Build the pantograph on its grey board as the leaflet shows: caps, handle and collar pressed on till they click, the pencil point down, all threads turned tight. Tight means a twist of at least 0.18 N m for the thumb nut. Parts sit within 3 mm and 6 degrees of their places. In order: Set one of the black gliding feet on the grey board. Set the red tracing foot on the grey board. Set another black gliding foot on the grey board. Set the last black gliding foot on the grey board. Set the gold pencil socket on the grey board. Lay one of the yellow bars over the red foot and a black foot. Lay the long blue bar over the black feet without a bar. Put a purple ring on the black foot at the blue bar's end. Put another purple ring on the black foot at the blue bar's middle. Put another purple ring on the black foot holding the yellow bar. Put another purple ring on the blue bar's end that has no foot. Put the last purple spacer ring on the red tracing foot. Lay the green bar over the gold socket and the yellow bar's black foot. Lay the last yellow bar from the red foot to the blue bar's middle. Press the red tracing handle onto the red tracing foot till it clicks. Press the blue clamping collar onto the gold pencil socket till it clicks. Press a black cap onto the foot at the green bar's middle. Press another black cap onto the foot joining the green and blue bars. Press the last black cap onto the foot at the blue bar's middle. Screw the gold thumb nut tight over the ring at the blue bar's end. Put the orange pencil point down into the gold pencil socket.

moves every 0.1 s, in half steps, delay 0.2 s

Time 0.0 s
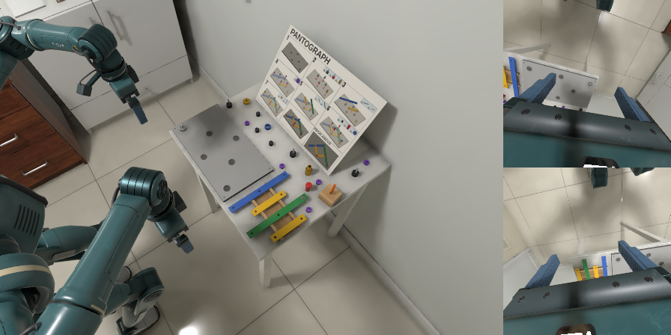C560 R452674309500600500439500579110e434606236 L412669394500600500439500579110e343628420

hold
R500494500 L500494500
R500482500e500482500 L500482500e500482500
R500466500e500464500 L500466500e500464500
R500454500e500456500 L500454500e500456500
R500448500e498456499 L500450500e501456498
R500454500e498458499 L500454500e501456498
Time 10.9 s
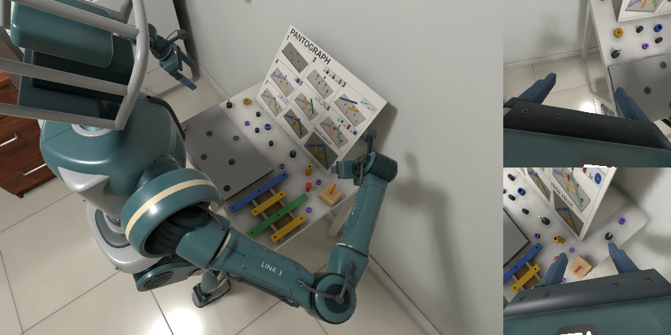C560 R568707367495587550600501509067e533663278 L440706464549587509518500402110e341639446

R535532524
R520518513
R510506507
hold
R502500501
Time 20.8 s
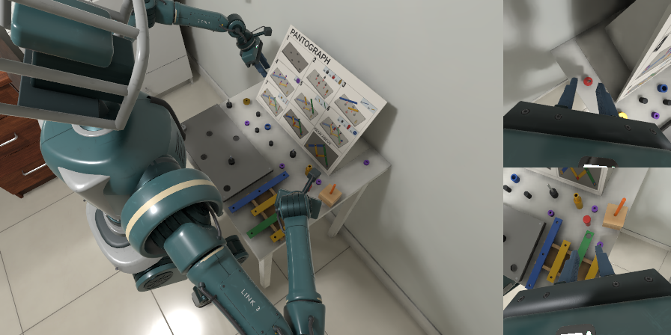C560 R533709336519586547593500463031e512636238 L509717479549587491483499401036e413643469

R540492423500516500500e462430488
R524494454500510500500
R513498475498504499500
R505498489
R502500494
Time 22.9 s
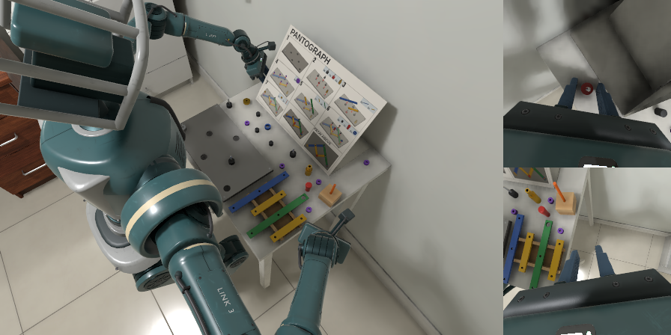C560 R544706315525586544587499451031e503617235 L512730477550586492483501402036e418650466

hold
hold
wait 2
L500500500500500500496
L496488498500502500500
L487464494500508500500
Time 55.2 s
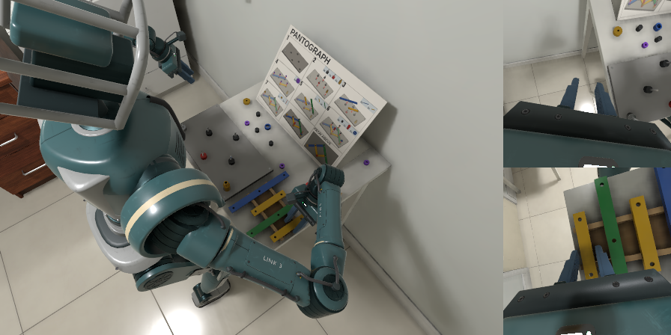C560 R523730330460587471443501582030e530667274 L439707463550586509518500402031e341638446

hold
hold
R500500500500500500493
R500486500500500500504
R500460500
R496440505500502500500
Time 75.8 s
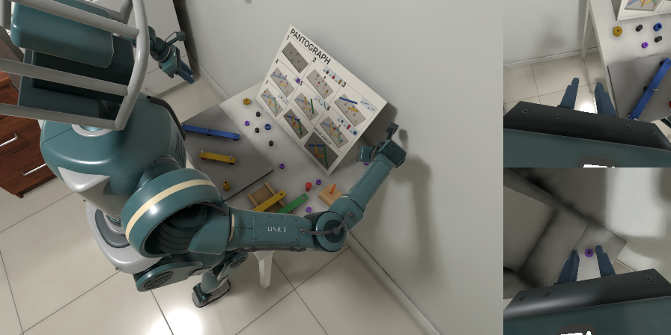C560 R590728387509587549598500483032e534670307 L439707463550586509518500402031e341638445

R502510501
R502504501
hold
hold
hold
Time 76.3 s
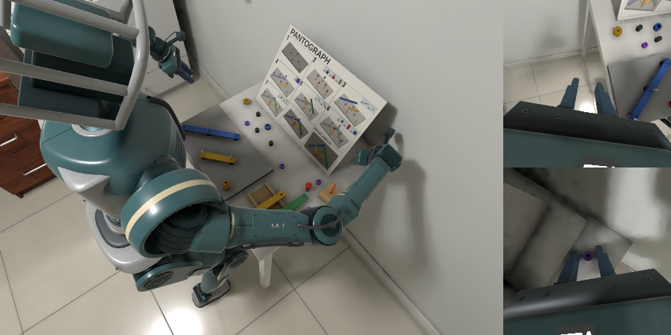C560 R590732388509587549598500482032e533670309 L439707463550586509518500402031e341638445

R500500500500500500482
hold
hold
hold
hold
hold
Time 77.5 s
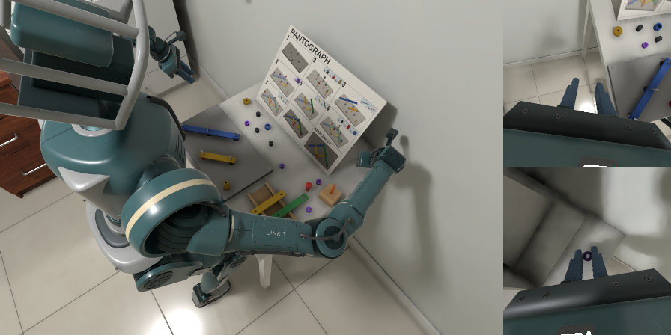C560 R589725378509587549598499482017e534669295 L439707463550586509518500402031e341638445

R409454454
R392464488
R384480515
R384492537
R387498549500500500500e494526515
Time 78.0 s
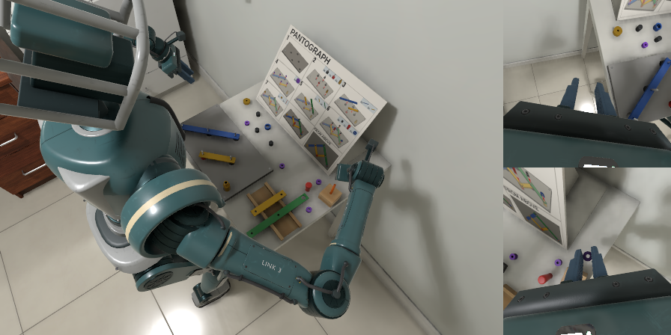C560 R563716368509587549598499482017e530666271 L439707463550586509518500402031e341638445

R387502554
R390502553
R390500553
R390500553
R390502553
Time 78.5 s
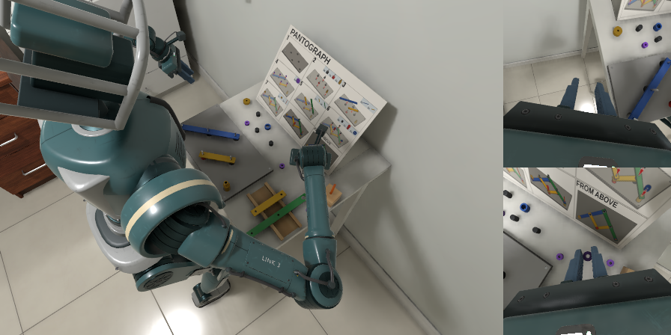C560 R532715382509587549598500482017e529674280 L439707463550586509518500402031e341638446

R390502553
R390500553
R390500553
R390500553
R396500549
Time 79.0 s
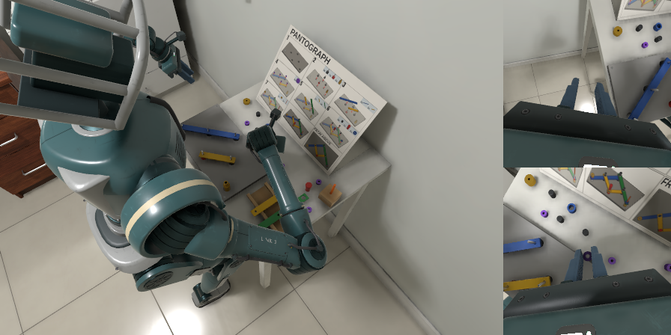C560 R501716397509587549598500482017e524685302 L439707463550586509518500402031e341638446

R409500543
R429500533
R457500518
R479502508
R491502505
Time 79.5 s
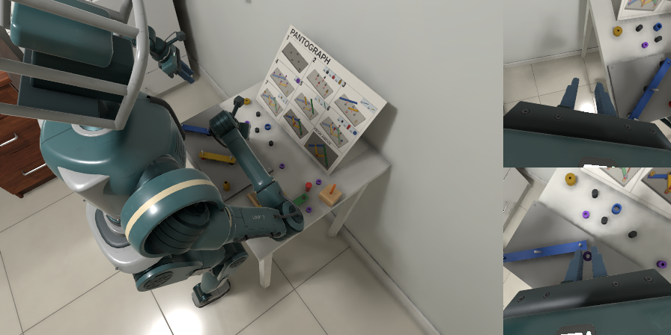C560 R479715407509587549598500482017e514691321 L439707463550586509518500402031e341638446

R497500503
hold
hold
R500502509
R501504518501500498500
R501504522
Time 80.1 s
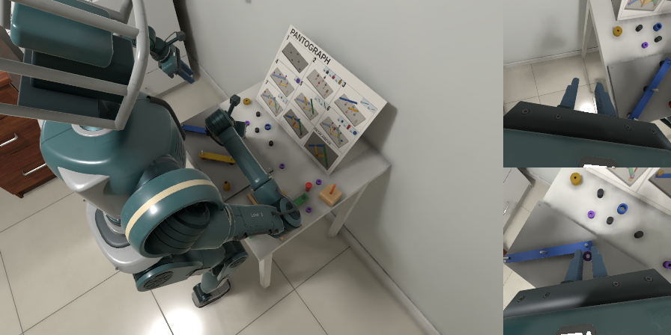C560 R478716408509587549598500483017e514691322 L439707463550586509518500402031e341638446

R504506521
R504506517
R500506511
R500504504
R500504500
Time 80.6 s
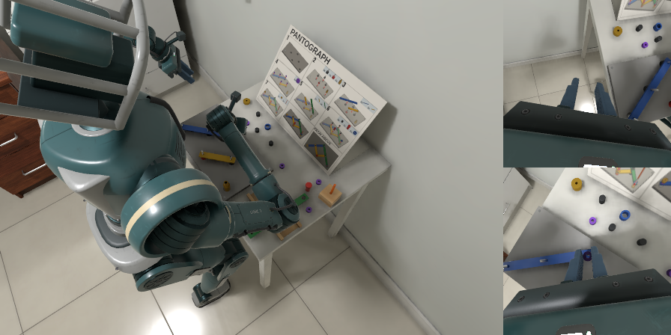C560 R478717413509586550598499483017e512691325 L439707463550586509518500402031e341638446

hold
hold
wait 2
R502502501499500502500
R502504501
R500506500
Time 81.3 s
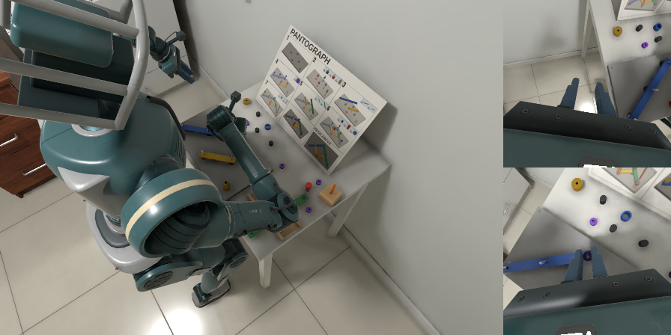C560 R478718413509586550598499483017e512691325 L439707463550586509518500402031e341638445

R500508500
R500510500
R500512500
R500512500
R500510500
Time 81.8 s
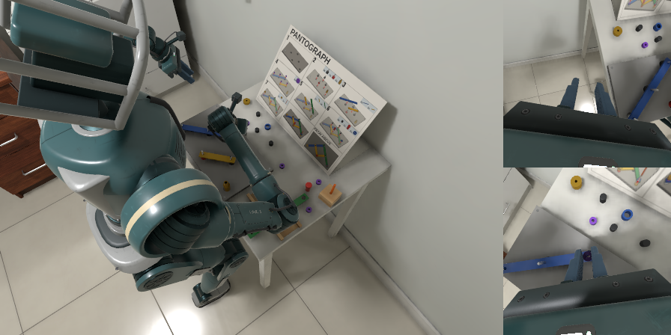C560 R478720413509587549598500483017e512692324 L439707463550586509518500402031e341638446

R500510500
R500510500
R500510500
R500510500
R500508500
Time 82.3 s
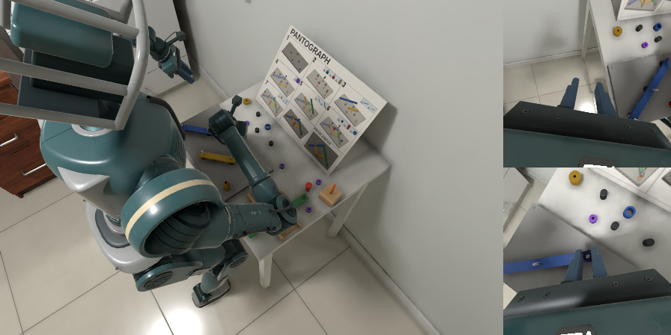C560 R478723413509587549598500483017e511693324 L439707463550586509518500402031e341638446

hold
R500504500
hold
R500500500
hold
R500500500
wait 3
R500500500500500500511
hold
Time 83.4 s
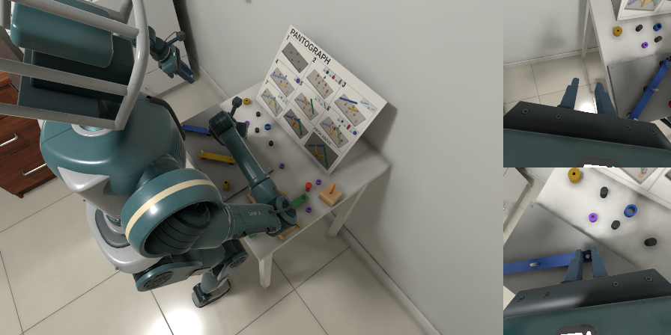C560 R478724413509587549598500483017e511693323 L439707463550586509518500402031e341638446

hold
hold
R501492498 L506500496500502500500
R504470495 L524502480500506500500
R517456481 L545506461500514500500
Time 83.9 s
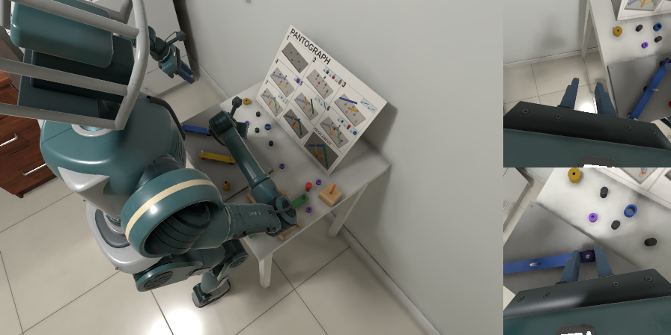C560 R478723413509587549598500483028e512693323 L440707463550586509518500402031e341638446

R548464449500506500500 L569508441500520500500
R574480419500510500500 L589508425500526500500
R586488407499510502500 L595508417500528500500
R587490405499510502500 L594510419500528500500
R587490405500512500500 L594510419500528500500e630502552
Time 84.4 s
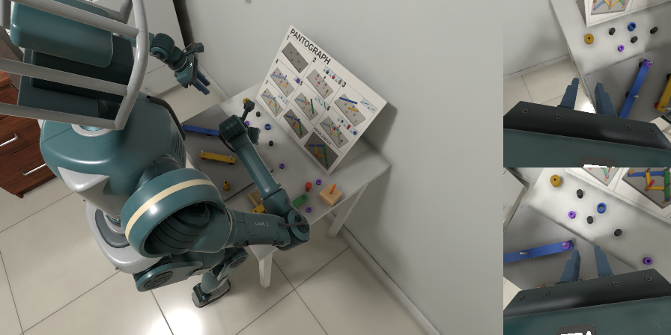C560 R493715397511587549597500477028e521689307 L459709445550586498497500400031e362638461

R586490402500512500500 L595508417500528500500e638502538
R583490399500510500500 L594508419501528498500e638502523
R580488395498510499500 L595510417501528498500
R575488393498512499500 L595508417500528500500
R568490388500512500500 L593508416500528500500
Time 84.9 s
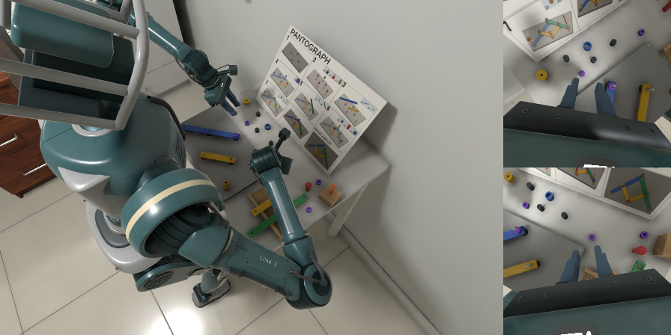C560 R517712369516587547594500467028e525675271 L485712423548586485471500404031e399640470

R562490383500512500500 L593508416500528500500e623508473
R557490383500510500500 L590510417498528499500e617506461
R558488381500510500500 L592508418499528497500e613504451
R558488381498512499500 L592508418500528500500
R554490390498510499500 L592508418500530500500
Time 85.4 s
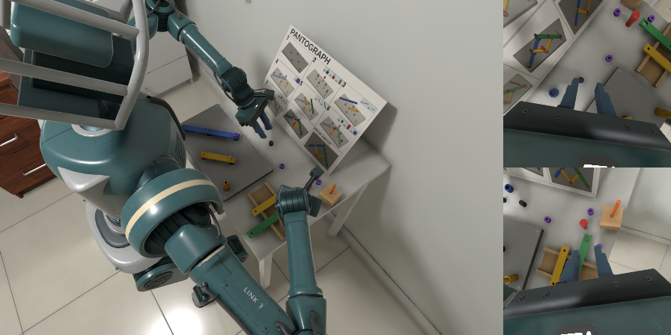C560 R534709338521587546590501457028e514642240 L511715399542586473446500416031e434642461

R545492406500508500500 L592510418500530500500
R530494437501506498500 L591510420501528498500
R517496466501504498500 L587510424499526497500
R509498484 L580508430498524499500
R503500493 L564506443500520500500
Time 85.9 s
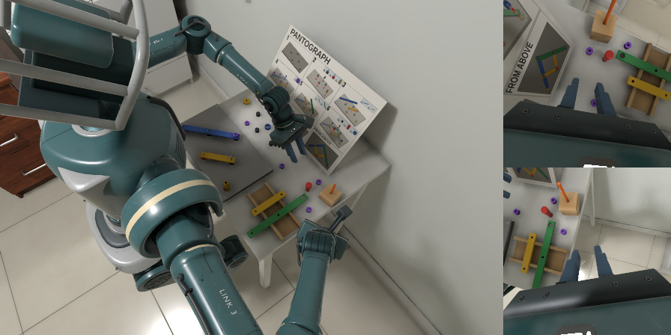C560 R544707316525586544587500451028e503619235 L536717377534586463426500433031e458649439

L539504465500514500500
R500500500 L521504483
L511502494501502498500
L506502496501502498500
hold
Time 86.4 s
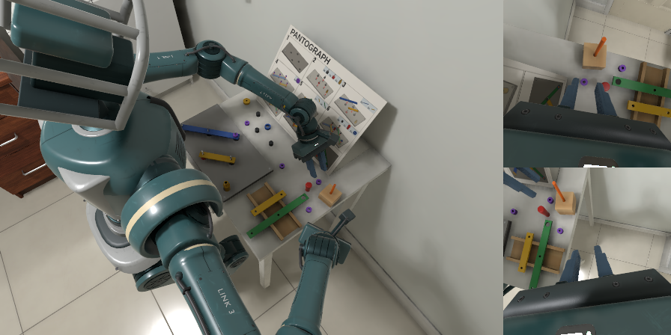C560 R544707315525586544587500451028e503619235 L546718367529586459418500442031e466653425

hold
L503520499
L506540496
L508550492
L505548493
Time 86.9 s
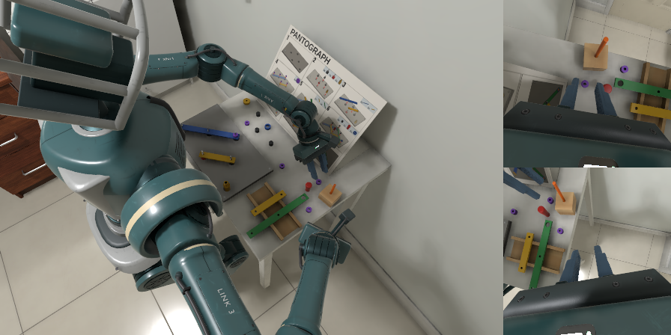C560 R544707315525586544587500451028e503619235 L547723366529586459418500442031e467656422

L504536495
L503520499
L501508498
L501504498
hold
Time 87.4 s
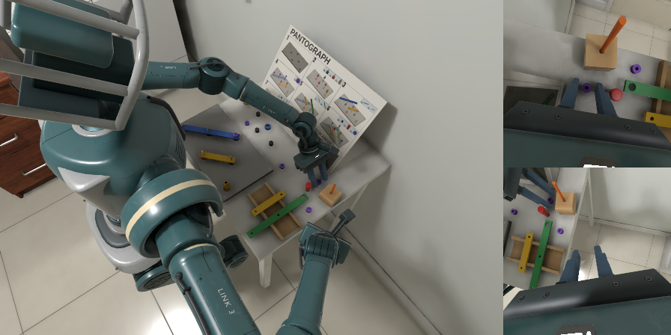C560 R544707315525586544587500451028e503619235 L548731365529586459418500442031e467661418

hold
hold
L500498500500500500483
hold
hold
hold
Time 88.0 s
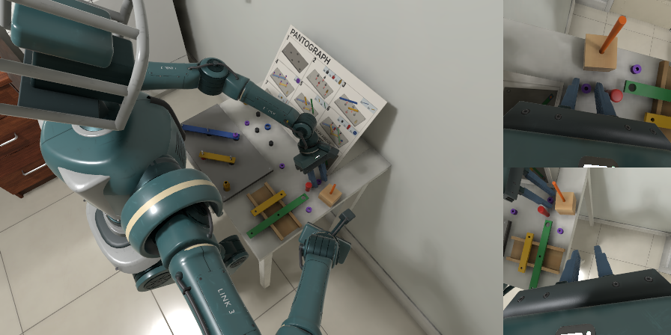C560 R544707315525586544587500451028e503619235 L549731365529586459418500442021e467661418

hold
hold
L502488501500500500496
L499468502
L485452509
L459448524
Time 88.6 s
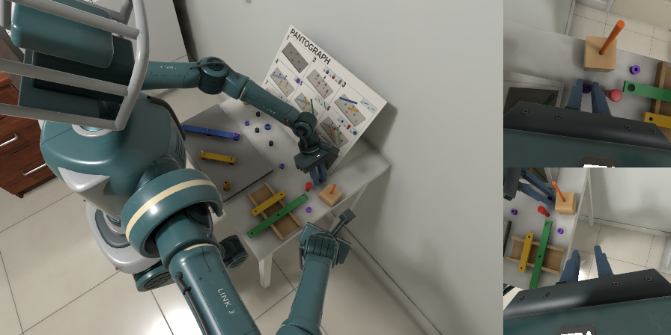C560 R544707315525586544587500451028e503619235 L549728365529586459418500442017e467659419

L435448539
L418452547
L418460547
L428470541e452464566
L446478529
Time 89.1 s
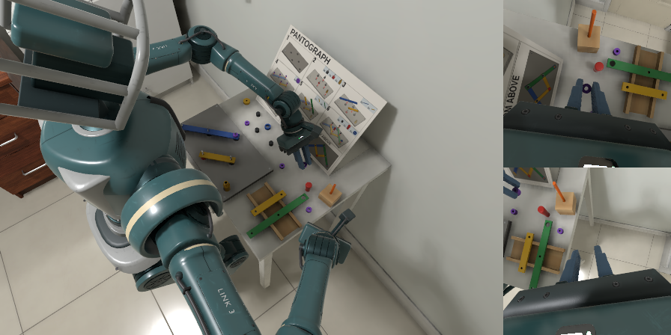C560 R544707315525586544587500451028e503619235 L531714376530586459418501442017e456648442

L469486517
L485494509
L494498504
L497500503
hold
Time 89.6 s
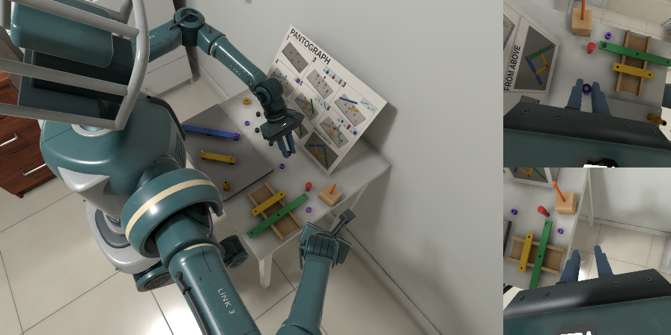C560 R544707315525586544587500451028e503619235 L523711380529586459418500442017e450644449

hold
hold
B498498500
B493492500
B487483500
B482476499
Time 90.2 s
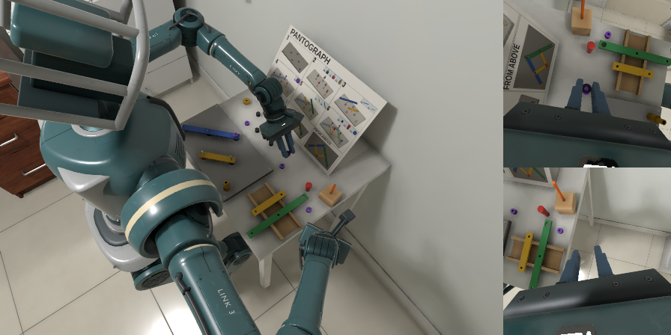C560 R544707314525586544587500451028e503619233 L522711379529586459418500442017e450644448

B478472499
B477472499
B480475500
B485481500
B491489500
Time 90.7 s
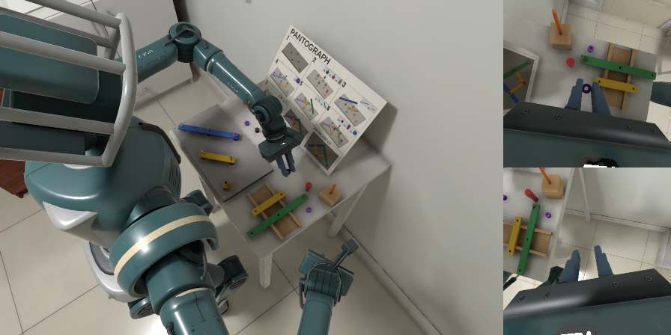C560 R543707295525586544587500450028e502619214 L521711360529586459418500443017e449644429

hold
hold
hold
hold
hold
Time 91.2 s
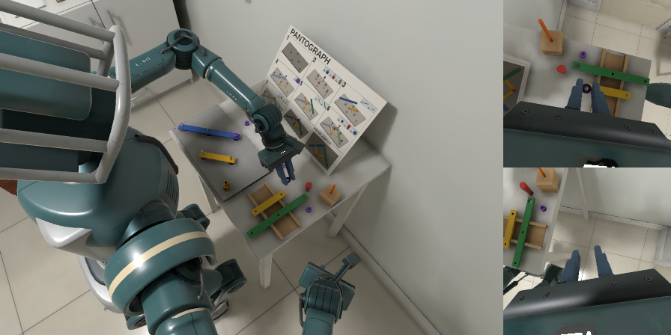C560 R543707292525586544587500450028e501619211 L521711357529586459418500443017e449644426

hold
L479502519500498500500
L455502539500496500500
L430504561500492500500
L415506576500490500500
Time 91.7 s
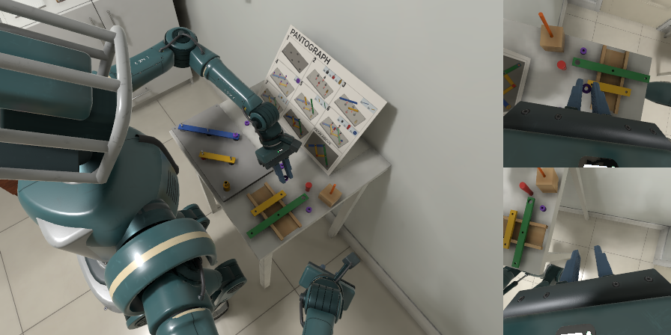C560 R543707292525586544587500451028e501619211 L516711361530586459419500441017e444644430

L404506585500490500500
L403506582499492502500e382488551
L402506584499492502500e378486539
L402506584500490500500
L402508586502490501500
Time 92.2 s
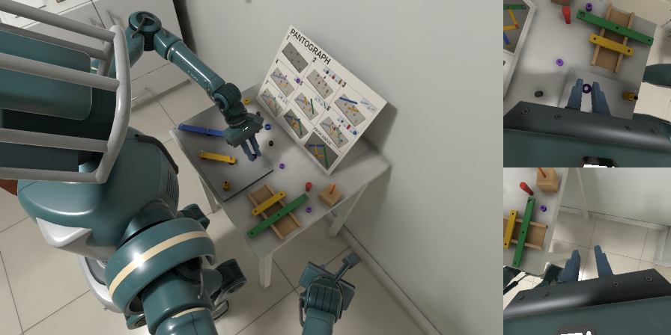C560 R543707292525586544587500451028e501619211 L491712383533586462425500434017e413641445

L402508586501490503500
L402508584499490502500
L403508582499490502500
L409506578499492502500
L420506570500492500500
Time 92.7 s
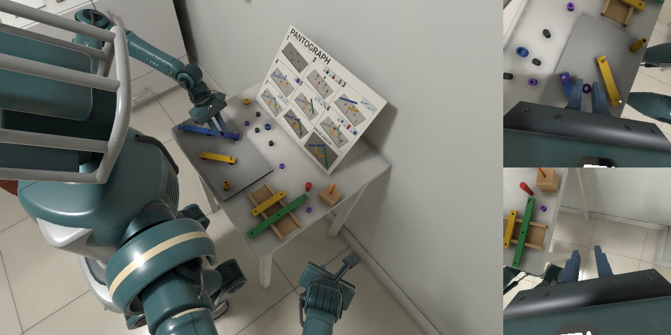C560 R543707292525586544587500451028e501619211 L464714407537586465432500427017e375640444

L444504548502494501500
L469502526
L487502514
L494502508500498500500
hold
